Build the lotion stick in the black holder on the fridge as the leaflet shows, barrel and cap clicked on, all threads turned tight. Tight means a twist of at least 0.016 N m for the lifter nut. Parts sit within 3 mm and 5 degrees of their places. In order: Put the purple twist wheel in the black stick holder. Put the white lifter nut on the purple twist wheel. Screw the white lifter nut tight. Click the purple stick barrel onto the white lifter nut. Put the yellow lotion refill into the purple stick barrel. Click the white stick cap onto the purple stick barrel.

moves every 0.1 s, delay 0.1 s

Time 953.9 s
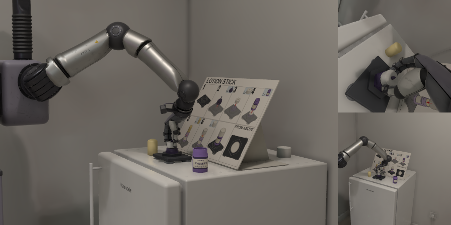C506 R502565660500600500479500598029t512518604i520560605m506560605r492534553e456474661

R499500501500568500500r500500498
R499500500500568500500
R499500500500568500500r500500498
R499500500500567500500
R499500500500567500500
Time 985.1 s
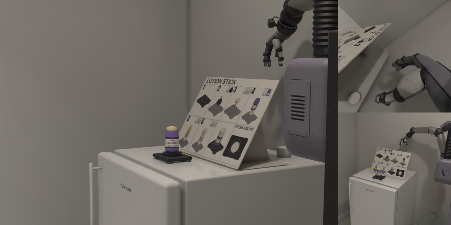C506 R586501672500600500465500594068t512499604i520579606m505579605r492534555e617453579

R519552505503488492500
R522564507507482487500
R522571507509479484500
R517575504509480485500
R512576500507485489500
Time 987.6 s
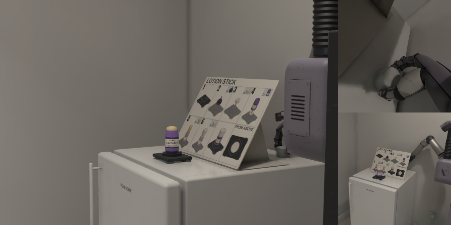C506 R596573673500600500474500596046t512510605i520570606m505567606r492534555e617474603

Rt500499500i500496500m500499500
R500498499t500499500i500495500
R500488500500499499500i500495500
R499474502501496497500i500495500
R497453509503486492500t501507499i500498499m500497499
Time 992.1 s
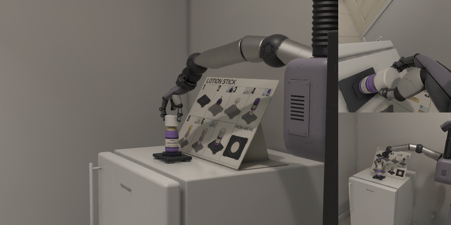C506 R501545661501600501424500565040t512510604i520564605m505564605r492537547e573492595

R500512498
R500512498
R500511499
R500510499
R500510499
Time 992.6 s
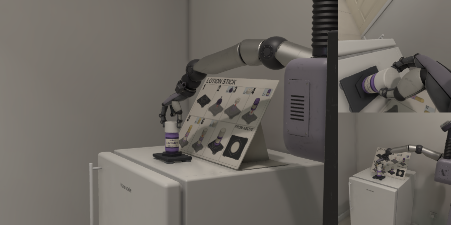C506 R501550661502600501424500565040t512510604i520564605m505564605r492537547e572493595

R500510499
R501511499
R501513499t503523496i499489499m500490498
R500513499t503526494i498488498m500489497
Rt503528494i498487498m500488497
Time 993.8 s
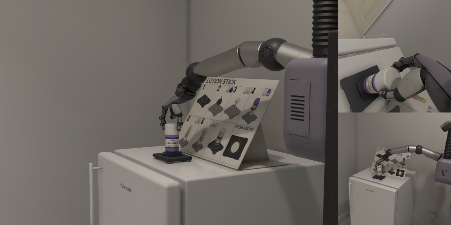C506 R501551661502600501424500565044t513508604i520565606m505565605r492537547e572493595

R502474497t500493500i500509500m500509500r500499502
R509462491500500501500t500491500i500512500m500511500r500499504
R516454483499500501500t500494500i500509500r500499504
R524453475r500499505
R529460470r500499504
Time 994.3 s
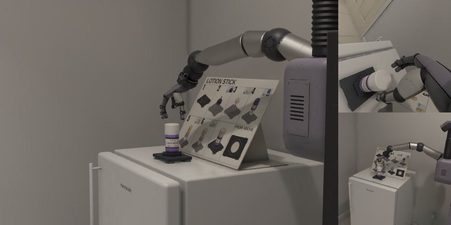C506 R504538658501600501424500565064t512500604i520577606m505577605r492535551e577479591

R527476471r500499504
R523492477499500500500
R515507485
R508514493
R502512497
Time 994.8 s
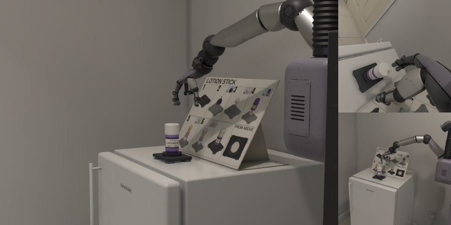C506 R514532648500600500424500565065t512500604i520578605m505578605r492534555e584467585

hold
R500502499
hold
hold
hold
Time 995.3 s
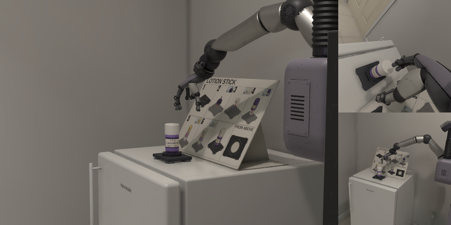C506 R514534648500600500424500565065t512500604i520578605m505578605r492534555e584467585

hold
R499500499
hold
hold
hold
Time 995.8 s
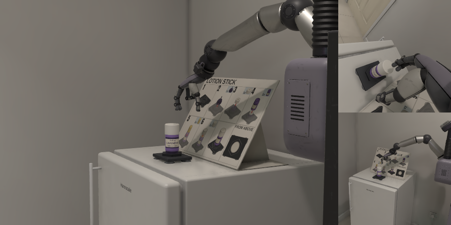C506 R514535648500600500424500565065t512500604i520578605m505578605r492534555e584467585

done
